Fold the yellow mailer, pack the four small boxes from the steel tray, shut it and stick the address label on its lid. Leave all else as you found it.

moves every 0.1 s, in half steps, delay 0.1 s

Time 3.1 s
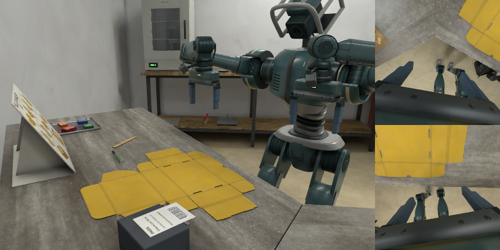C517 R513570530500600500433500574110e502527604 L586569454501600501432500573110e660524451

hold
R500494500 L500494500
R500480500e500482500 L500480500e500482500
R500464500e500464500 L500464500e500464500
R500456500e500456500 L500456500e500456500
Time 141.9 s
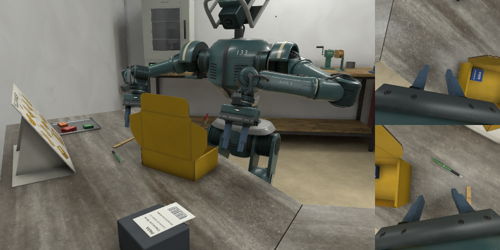C517 R444595543490593464404501529064e430555634 L532589465478593469418500558040e618548484

R429504575501476502500
R429504575500476500500
R431502574500476500500
R429504575500476500500
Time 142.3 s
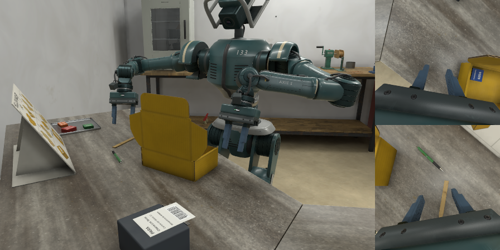C517 R428595559496593463401500511064e434544655 L532589465478593469418500558040e618548484

R429504575500476500500
R427504576500476500500
R429504575500474500500
R429504575500474500500
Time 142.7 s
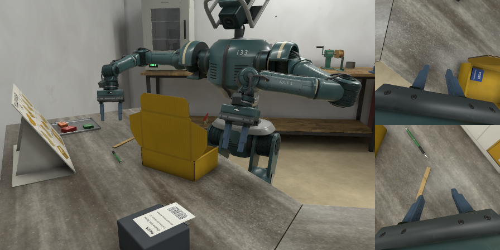C517 R412596576503593462400500493064e439535665 L532589465478593469418500558040e618548484

R429504575501476502500
R427506576501476502500
R429504575500476500500
R429504575500476500500
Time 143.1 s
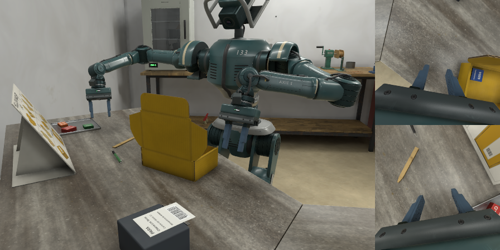C517 R396597593510593464403500474064e441533668 L532589465478593469418500558040e618548484

R429504575501476502500
R426504574501474502500
R431504570501476502500
R458504544501486502500
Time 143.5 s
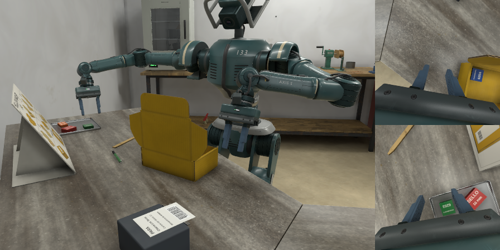C517 R380597610517593466410500457064e438538663 L532589465478593469418500558040e618548484

hold
hold
L500500500
R498508501
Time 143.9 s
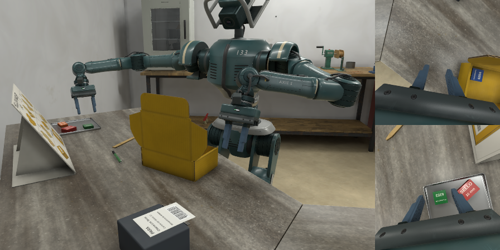C517 R376598615518593467413500451064e436541659 L532589465478593469418500557040e618548484

R498544501500498500500
R498578501500496500500
R498574501500496500500e492516482
R498548501e497508488
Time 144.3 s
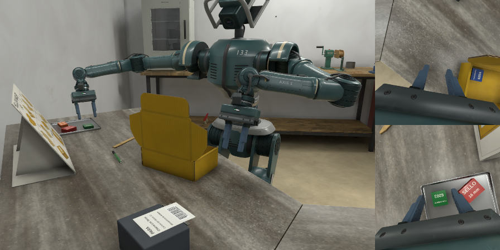C517 R375607616519593468413500450064e435544657 L532589465478593469418500557040e618548484

R500532500
R502530499
R500518500
R500508500
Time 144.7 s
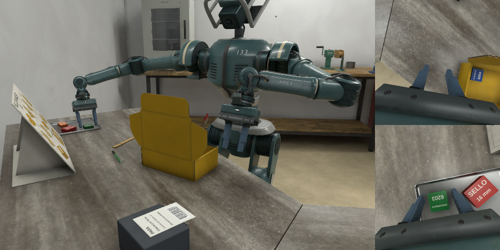C517 R375616616519593468414500449064e434546655 L532589465478593469418500558040e618548484

hold
R500500500500500500463
hold
hold
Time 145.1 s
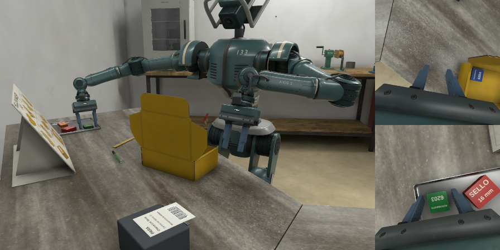C517 R375617616519593468414500449062e434546655 L532589465478593469418500557040e618548484

hold
hold
hold
R500494500
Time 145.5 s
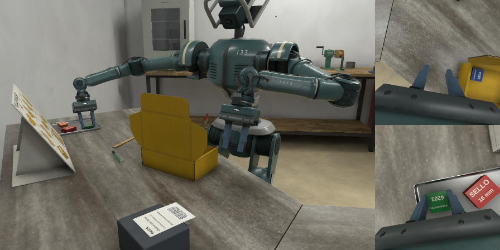C517 R375617616519593468414500449043e434546655 L532589465478593469418500557040e618548484

R500462500
R498432501
R501446502
hold
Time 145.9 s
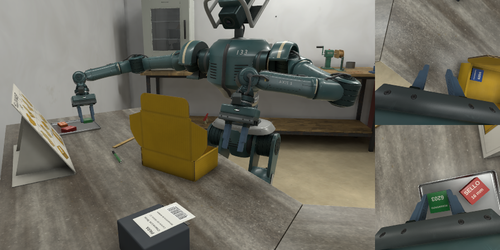C517 R375607616519593468414500449043e435543657 L532589465478593469418500557040e618548484

hold
hold
R512470488500504500500
R525444473500510500500
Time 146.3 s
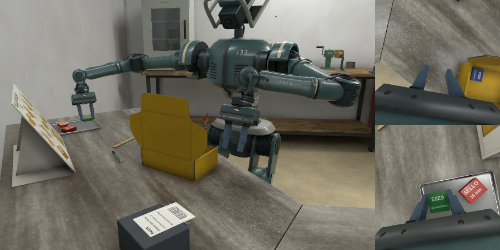C517 R376606616519593468414500450043e435543657 L532589465478593469418500557040e618548484

R546454452500516500500
R565482432500522500500
R575496423499526498500
R575496423499528498500
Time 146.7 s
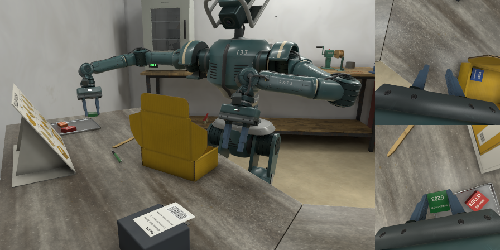C517 R386598603513593466407499462043e439536665 L532589465478593469418500557040e618548484

R573494424499526498500
R572494422499526498500
R572496422500526500500
R571496425500526500500
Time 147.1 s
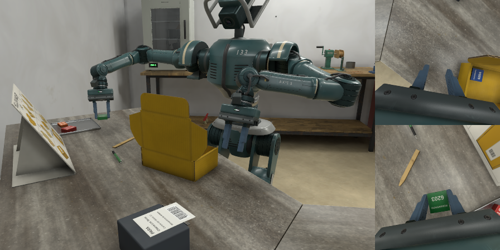C517 R402597586506593463402500482043e441532668 L532589465479593469418500557040e618548484

R573494424499528498500
R573494424499528498500
R570494423500526500500
R570494423500526500500
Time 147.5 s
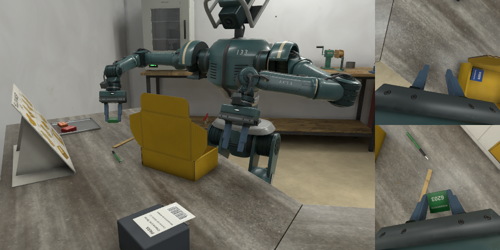C517 R418596569499593463400500502043e438537664 L532589465478593469418500557040e618548484

R570494423499526498500e472546436
R571494425499528498500e474546424
R571494425500528500500e476548410
R571496425500526500500e481548398
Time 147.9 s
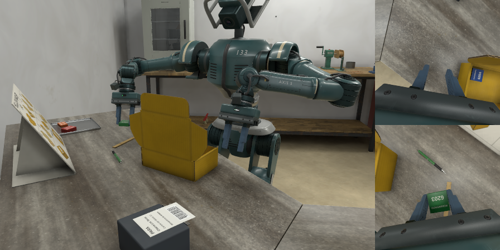C517 R434595552492593463402500522043e432547650 L532589465479593469418500557040e618548484

R571496425500528500500
R572498427500528500500
R572500427500528500500
R572500427499528498500
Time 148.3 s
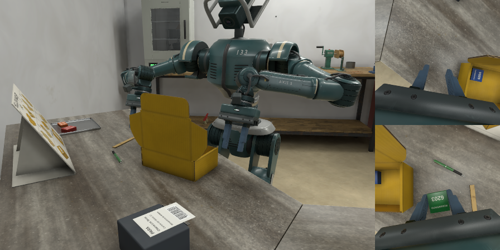C517 R450594536484593466409500541043e430557626 L532589465479593469418500557040e618548484

R571502425499528498500
R570504423500522500500
R565508417498512501500e541508393
R556514412
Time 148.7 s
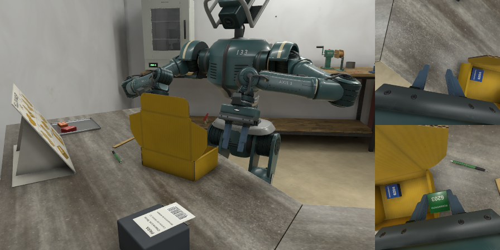C517 R466595519479593470418500557043e436564599 L532589465479593469418500557040e618548484

R547524416
R535536424499500498500
R511562444
R491584462
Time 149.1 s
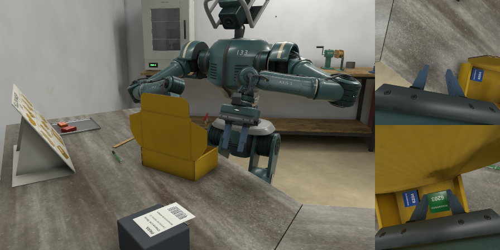C517 R475602502478593470419500558043e446565581 L532589465478593469418500557040e618548484

R487578482
R494554496500500500512
R496528502
hold
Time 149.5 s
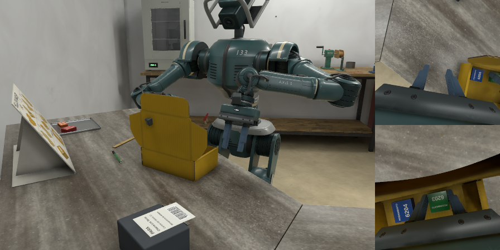C517 R474616498478593470419500559050e450571581 L532589465478593469418500558040e618548484

hold
R499494503
R503464507e490480498
R508430512
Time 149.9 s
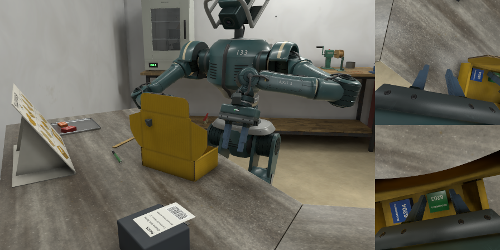C517 R473616499478593470419500558055e450572581 L532589465478593469418500557040e618548484

R513416518
R511422528
R486446551
R458472577
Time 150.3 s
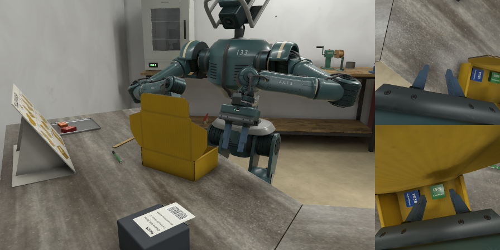C517 R475598504478593470419500558055e447565580 L532589465478593469418500557040e618548484

R446484589
R445488590e451488593
R438492584500498500500
R430498577500496500503
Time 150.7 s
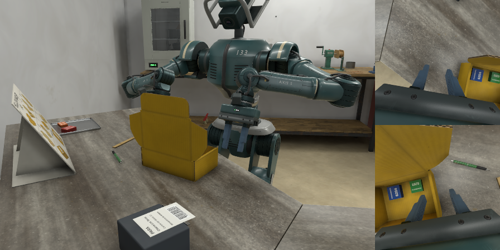C517 R464595522478593469419500558055e437563597 L532589465478593469418500558040e618548484

R424502575502496499500
R424502573502496499500
R425502570503496501500
R424502569501496502500
